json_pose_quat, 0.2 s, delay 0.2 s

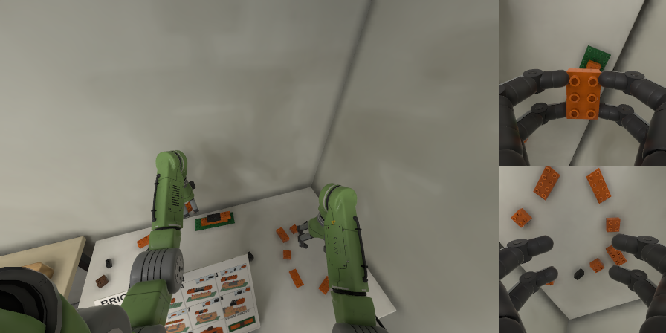R 460 -181 940, 0 0 -100, 0 100 0, 55, tips 18 -35 135, 18 35 135, -18 35 135, -18 -35 135. L 542 315 942, 0 1 -100, 77 64 1, 26, tips 18 21 130, 18 -20 130, -18 -21 130, -18 21 130. Base. Camera 116 7 1614, 72 10 -69, 13 -99 0
{"right": {"position": [0.460, -0.181, 0.940], "rotation": [0.000, 0.000, 1.000, 0.002], "gripper": 0.055, "thumb": [0.018, -0.035, 0.135], "index": [0.018, 0.035, 0.135], "middle": [-0.018, 0.035, 0.135], "ring": [-0.018, -0.035, 0.135]}, "left": {"position": [0.542, 0.315, 0.942], "rotation": [0.000, 0.422, 0.906, 0.004], "gripper": 0.026, "thumb": [0.018, 0.021, 0.130], "index": [0.018, -0.020, 0.130], "middle": [-0.018, -0.021, 0.130], "ring": [-0.018, 0.021, 0.130]}, "base": [0.000, 0.000, 0.000]}

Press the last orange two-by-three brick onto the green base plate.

{"right": {"position": [0.461, -0.180, 0.940], "rotation": [0.000, 0.000, 1.000, 0.000], "index": [0.018, 0.036, 0.136], "middle": [-0.018, 0.036, 0.136], "ring": [-0.018, -0.036, 0.136]}, "left": {"position": [0.542, 0.316, 0.941], "rotation": [0.001, 0.422, 0.906, 0.002], "gripper": 0.011, "thumb": [0.018, 0.009, 0.123], "index": [0.018, 0.000, 0.119], "middle": [-0.018, -0.001, 0.119], "ring": [-0.018, 0.000, 0.119]}, "base": [0.003, -0.019, -0.061]}
